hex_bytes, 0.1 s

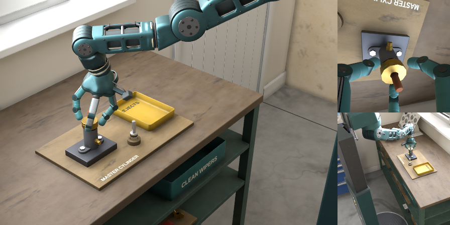R -196 860 1302, -25 96 -14, -83 -29 -47, 55, tips 0 -36 153, 31 18 153, -31 18 152. Base. Camera 979, 1 54 84, 100 -2 0

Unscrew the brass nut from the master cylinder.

8018027FA80272AAC3A16800800800800800800800800800800800800
